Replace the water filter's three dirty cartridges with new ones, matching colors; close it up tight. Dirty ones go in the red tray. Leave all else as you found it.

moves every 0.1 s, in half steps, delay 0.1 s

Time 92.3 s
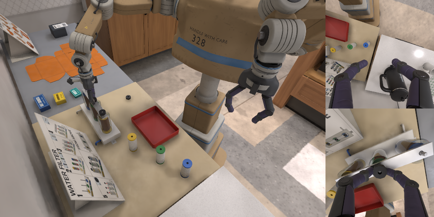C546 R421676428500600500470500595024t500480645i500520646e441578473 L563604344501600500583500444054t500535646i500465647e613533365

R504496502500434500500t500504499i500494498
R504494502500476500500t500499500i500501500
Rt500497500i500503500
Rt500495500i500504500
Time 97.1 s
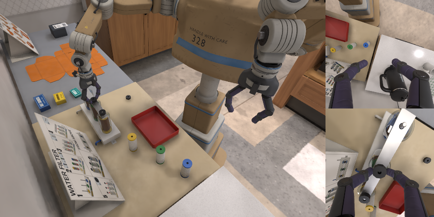C546 R421675428500600500531500595025t500479646i500520646e441579472 L563604344501600500583500444054t500535646i500465647e613533365

R504494502500390500500
R504496502498390501500e500502497
R504496502498390501500
R504496502500398500500t500512496i500483494
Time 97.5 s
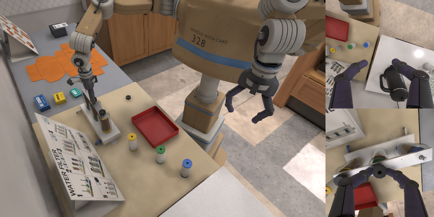C546 R421675428500600500460500591024t500479646i500520646e441578473 L563604344501600500583500444054t500535646i500465647e613533365

R504496502500434500500t500504499i500494499
R504496502500474500500t500499500i500501500
Rt500497500i500503500
Rt500495500i500504500
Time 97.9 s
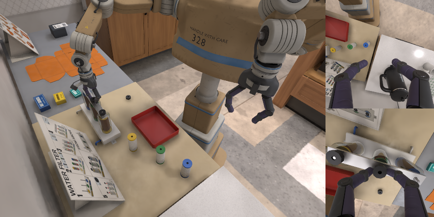C546 R421675428500600500420500560027t500478646i500522647e441577472 L563604344501600500583500444054t500535646i500465647e613533365

hold
Rt500498500
R501496502500508500500t500499500
R501496502500546500500i500501500
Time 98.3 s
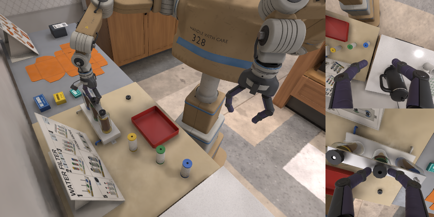C546 R421675428500600500420500561035t500474646i500525647e441577472 L563604344501600500583500444054t500535646i500465647e613533365

R503496500500588500500t500499500i500501500
R504496502500606500500i500501500
R504496502500608500500i500501500
R504496502500612500500
